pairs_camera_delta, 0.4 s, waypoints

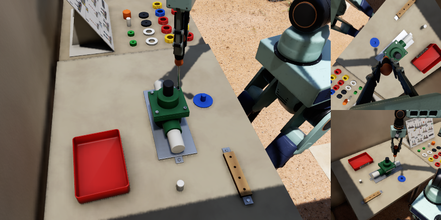R 42 -185 776, -1 67 74, -30 71 -64, 32. Base. Camera 717, 1 -67 -74

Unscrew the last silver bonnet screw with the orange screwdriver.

position x=-1 y=-6 z=-5 rotation rx=-0.9 ry=+19.3 rz=+21.3 grip=-8 | base forward=+0 left=+0 turn_left=+0.0
